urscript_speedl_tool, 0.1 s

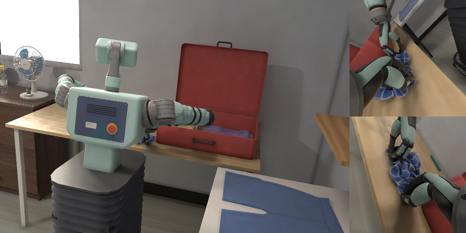R -107 737 1724, 1 100 0, -27 0 96, 0, tips 13 37 100, 17 48 103, 4 51 103. L -230 737 1763, 0 100 0, -99 0 16, 0, tips 13 -41 99, 17 -45 102, 4 -49 102. Base. Camera 748, 2 31 95, 100 -8 0

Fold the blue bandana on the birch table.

speedl(in_tool([0.001, 0.009, 0.005, 0.00, 0.00, 0.00]), a=5) # right
rq_move(255) # right
set_thumb([-0.004, 0.010, 0.002]) # right
set_index([0.004, -0.011, 0.001]) # right
set_middle([0.000, -0.011, -0.004]) # right
speedl(in_tool([0.004, -0.010, 0.006, 0.00, 0.00, 0.00]), a=5) # left
rq_move(255) # left
set_thumb([0.000, 0.000, 0.000]) # left
set_index([0.001, 0.018, -0.002]) # left
set_middle([0.000, 0.000, 0.000]) # left
set_base([0.000, 0.000, 0.00])
